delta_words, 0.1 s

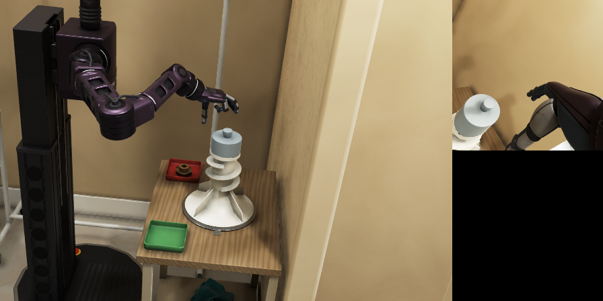R 57 807 1621, 31 94 10, 90 -33 29, 81, tips 13 -11 103, 20 89 104, 5 90 105, -9 34 55, -18 33 50. Base. Camera 1208, 5 50 87, 100 -10 0

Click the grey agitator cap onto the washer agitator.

R left 9 up 13 near 19 tipaway 2 tipright 5t500500500i500500500m500500500r500500499l500500500
